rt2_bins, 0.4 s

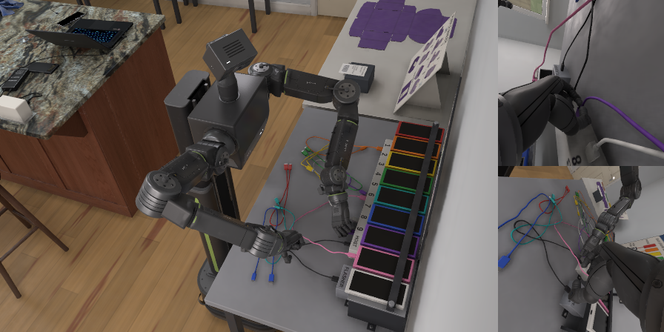R 385 -347 160, 34 0 -94, 0 100 0, 16, tips 14 19 91, 14 59 92, 6 37 62, -8 34 55, -18 33 50. L 492 -124 18, 53 -1 -85, 1 100 0, 0, tips 17 -31 89, 16 -45 90, 6 -37 56, -8 -35 49, -19 -35 45. Base. Camera 711 -1092 1370, -35 61 -71, 91 39 -11

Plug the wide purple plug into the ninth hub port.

0 128 128 128 128 128 128 204 128 128 128 128 128 128 128 128 128 128 128 128 128 128 128 109 128 159 128 128 128 207 127 133 129 127 123 129 128 128 130 128 128 131 129 129 130 128 128 128
